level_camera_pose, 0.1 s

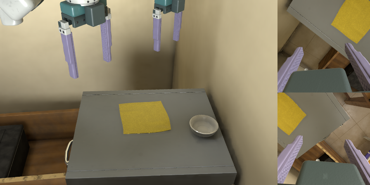R -103 306 525, 0 100 0, -68 0 -73, 80. L 81 370 761, 0 100 0, -68 0 -73, 80. Camera 570, 0 59 81, 100 0 0
R474577381500600500432500427080 L520593440500600500432500427080

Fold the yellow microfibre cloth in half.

L520593440500600500432500427040
